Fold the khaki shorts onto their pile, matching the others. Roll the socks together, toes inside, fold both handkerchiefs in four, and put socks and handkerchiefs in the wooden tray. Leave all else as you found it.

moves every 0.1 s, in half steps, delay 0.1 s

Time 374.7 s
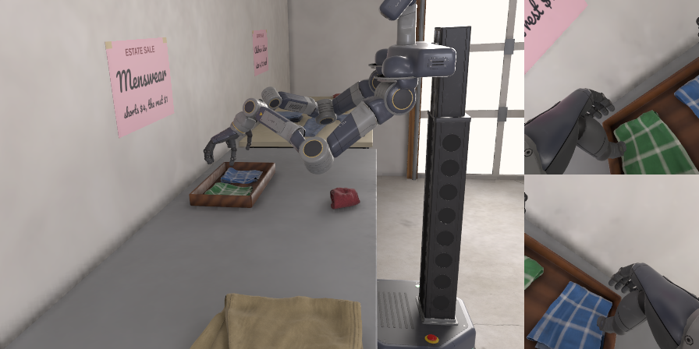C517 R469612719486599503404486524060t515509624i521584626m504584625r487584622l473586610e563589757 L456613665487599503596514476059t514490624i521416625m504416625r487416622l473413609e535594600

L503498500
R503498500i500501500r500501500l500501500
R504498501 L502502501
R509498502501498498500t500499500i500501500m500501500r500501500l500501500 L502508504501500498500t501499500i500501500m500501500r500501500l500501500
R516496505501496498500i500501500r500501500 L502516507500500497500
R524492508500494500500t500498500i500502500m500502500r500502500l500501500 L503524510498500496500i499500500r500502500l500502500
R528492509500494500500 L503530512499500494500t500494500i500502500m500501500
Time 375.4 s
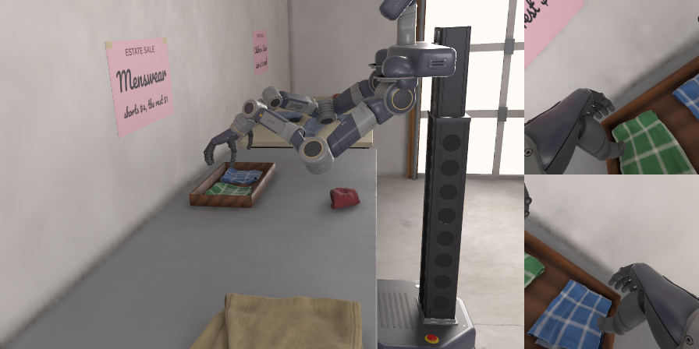C517 R472612720487599503403486522062t514509624i521585626m504585625r487586622l472588609e565590758 L456615666488599503596512476058t515490624i521417625m504416625r487416622l473414610e535595602

R532492511501494498500t501497500i500502500m500502500r500502500l500502499 L503534512499500494500t500497500m500503500r500502500l500502500
R532492511500492497500e519502521 L503536512499500494500t500496500i500502500m500501500e497500510
R533492509498492499500t500498500i500502500m500502500r500502500l500502499e521502523 L502536511499500494500t500499500i500502500m500503500r500502500l500502500
R533492509500492500500 L501536508498500493500t500496500i500502500m500501500
R534494508500492497500t500498500i500503500m500503500r500503500l499505498 L502538507498500493500t500501500m500502500
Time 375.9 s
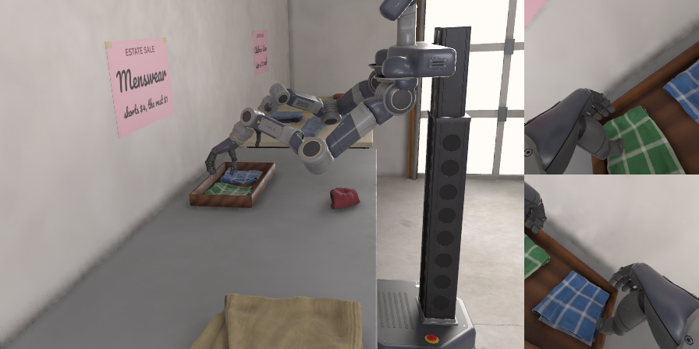C517 R479610723487599502402487515067t515506624i521587626m504588625r487588622l473587610e570591763 L456624669493600502597507476052t515485624i521419625m504419625r487419622l473417610e535596604

R532494507500492497500t500498500 L502538507
R532494504500492497500t500497500i500503500m500503500r500503500l499506498 L501538506500500497500
R533496502500492497500 L502536504500500497500
R534496501501490498500t500497500i500502500m500503500r500502500l499506498 L500536503500500497500
R532496497501488498500 L500534503500500497500
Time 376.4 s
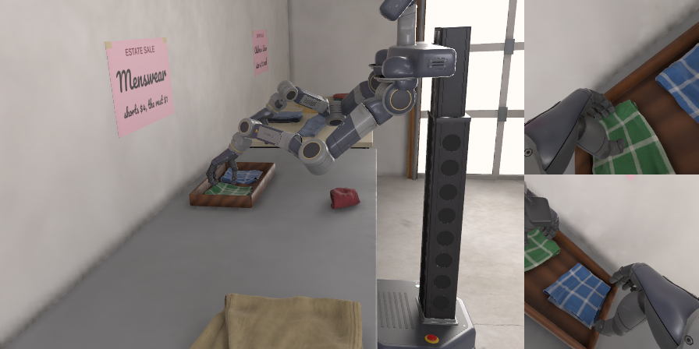C517 R488609724489599501401489508074t515503624i521591626m504591625r487592622l473591609e576594767 L457635671498600500597502476051t515486624i521420626m504420625r487420622l473418610e536598607

R532498494498488499500t500497500i500503500m500503500r500503500l500504498 L502528501
R530500493498488499500l500502499 L503520500
R529500494501488498500t500497500i500503500m500502500r500503500l500503499e516500509 L503510500
R529498494501488498500e514498511 L501504498
R528498493501488498500t500497500i500503500m500503500r500503500l499504498e514502508
